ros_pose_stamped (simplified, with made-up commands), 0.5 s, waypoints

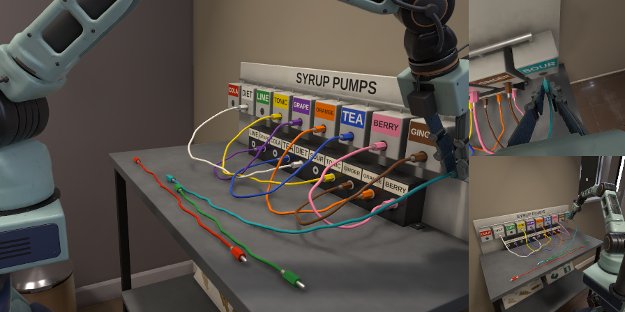R 684 -340 1035, 50 0 -87, -1 -100 0, 15. Base. Camera 49 -727 1221, 47 84 -27, 88 -48 2
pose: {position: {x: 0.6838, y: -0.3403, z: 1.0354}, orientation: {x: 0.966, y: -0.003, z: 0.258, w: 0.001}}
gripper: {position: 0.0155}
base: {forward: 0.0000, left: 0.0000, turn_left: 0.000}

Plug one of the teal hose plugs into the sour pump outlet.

pose: {position: {x: 0.7007, y: -0.3391, z: 1.0351}, orientation: {x: 0.966, y: -0.002, z: 0.258, w: 0.002}}
gripper: {position: 0.0000}
base: {forward: 0.0000, left: 0.0001, turn_left: 0.000}
